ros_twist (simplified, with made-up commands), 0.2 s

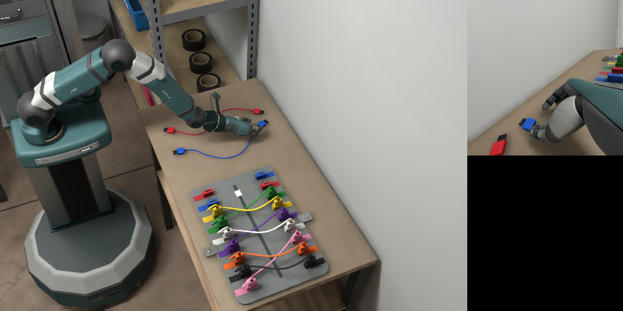R 216 696 41, -37 75 -54, 90 44 0, 24, tips 15 20 125, 15 74 126, 6 43 75. Base. Camera 1417 119 1434, -60 25 -76, 38 92 0

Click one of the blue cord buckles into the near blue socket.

twist: {linear: {x: -0.017, y: 0.040, z: -0.043}, angular: {x: 0.00, y: 0.00, z: 0.02}}
gripper: {position: 0.024}
thumb: {thumb_x: 0.000, thumb_y: 0.000, thumb_z: 0.000}
index: {index_x: 0.000, index_y: 0.000, index_z: 0.000}
middle: {middle_x: 0.000, middle_y: 0.000, middle_z: 0.000}
cmd_vel: {linear: {x: 0.000, y: 0.000}, angular: {z: 0.00}}
